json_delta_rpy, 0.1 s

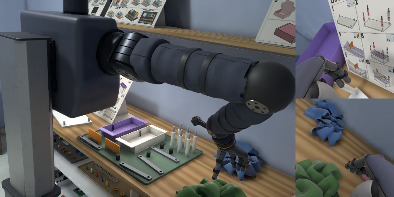R 359 -403 152, 0 0 -100, 98 -19 0, 96, tips 15 -12 123, 21 106 124, 4 106 125, -13 107 122, -28 104 102. L 540 632 166, 3 4 -100, -66 -75 -5, 30, tips 15 -25 124, 24 -69 126, 6 -69 125, -10 -40 66, -22 -40 59. Base. Camera -450 -694 653, 74 60 -31, 65 -76 8

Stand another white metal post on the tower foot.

{"left": {"position": {"x": -1.8, "y": -24.2, "z": 0.1}, "rotation": {"roll": -0.1, "pitch": -0.1, "yaw": -3.2}}}
